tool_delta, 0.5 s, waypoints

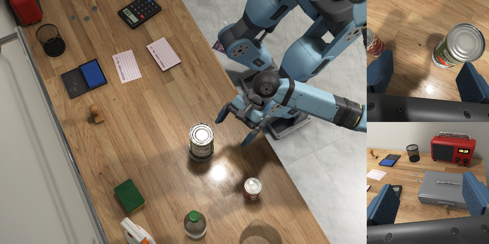R -246 1144 1419, -72 19 -67, -69 -11 72, 94. L 82 1271 545, -52 69 -50, -70 0 72, 94. Camera 1449, -5 91 41, 100 5 0

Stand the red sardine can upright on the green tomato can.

L487359560518491482500
